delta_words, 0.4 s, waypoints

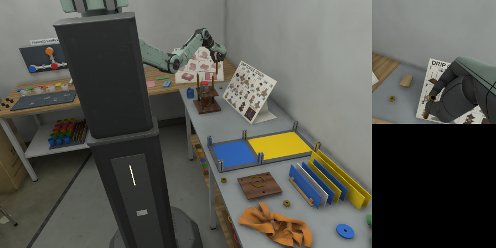R 173 573 1660, -6 93 37, 99 0 16, 1, tips 19 42 148, 22 69 150, 9 54 76, -13 52 67. Base. Camera 885, -4 54 84, 100 7 0

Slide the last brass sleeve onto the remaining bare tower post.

R right 0 close 1t503513496i502487496m500500500r500500500 B414500503
